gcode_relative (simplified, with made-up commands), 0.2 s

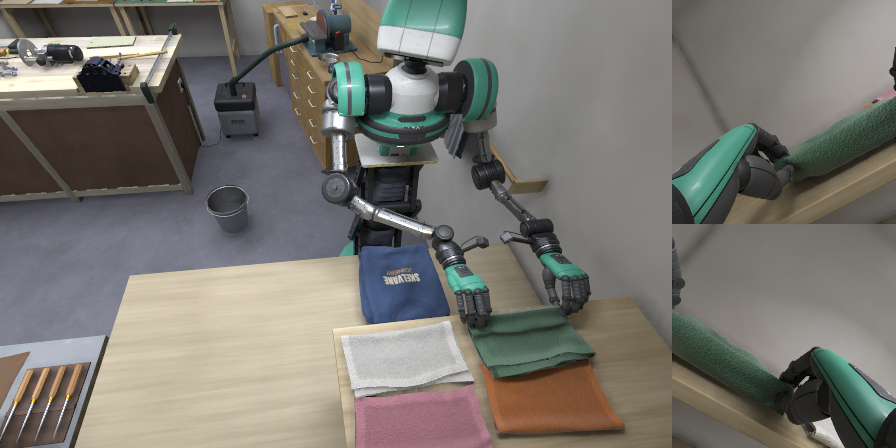R 672 38 382, 76 9 -65, 65 0 76, 3, tips 15 42 123, 21 59 126, 4 60 125, -12 53 121, -27 55 109. L 668 244 390, 76 -8 -64, -65 -1 -76, 2, tips 19 -45 121, 21 -63 126, 4 -60 125, -12 -55 121, -27 -57 109. Base. Camera 956 -360 1126, -64 9 -77, 12 99 2

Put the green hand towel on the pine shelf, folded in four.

T1 G91 G1 X-1.7 Y-0.2 Z-1.8 A-0.2 B0.2 C0.0 S0.0
T2 G91 G1 X-1.8 Y-0.1 Z-2.9 A-0.1 B0.1 C-0.1 S0.0
